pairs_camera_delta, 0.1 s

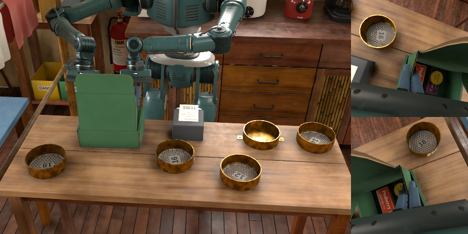R -343 -54 1515, -8 99 15, -98 -11 18, 2. L -144 -52 1505, 0 99 12, -100 1 -4, 2. Base. Camera 1010, 1 -81 -58

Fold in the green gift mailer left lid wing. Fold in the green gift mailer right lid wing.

R: position x=+2 y=+2 z=+25 rotation rx=-3.2 ry=+0.1 rz=-0.2 grip=-2 | L: position x=+1 y=+2 z=+25 rotation rx=-3.2 ry=-0.5 rz=+1.6 grip=-2 | base forward=+0 left=+0 turn_left=+0.0
